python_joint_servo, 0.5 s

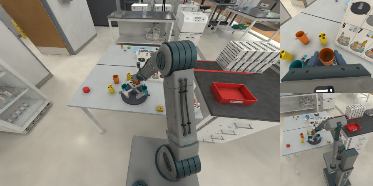R joints -19 32 3 110 -37 -11 -152, 647 266 138, 63 40 -67, 53 -85 0, 53. Torso joints 532. Base. Head 6 50. Camera 0 159 689, 64 7 -77, 11 -99 0
arm.servo_j([-0.337, 0.554, 0.053, 1.913, -0.644, -0.195, -2.649])
arm.gripper.move(0.053)
torso.move(0.532)
base.move(0.000, 0.000, 0.000)
head.move(0.105, 0.871)

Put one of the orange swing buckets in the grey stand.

arm.servo_j([-0.434, 0.619, -0.070, 1.925, -0.608, -0.290, -2.648])
arm.gripper.move(0.042)
torso.move(0.531)
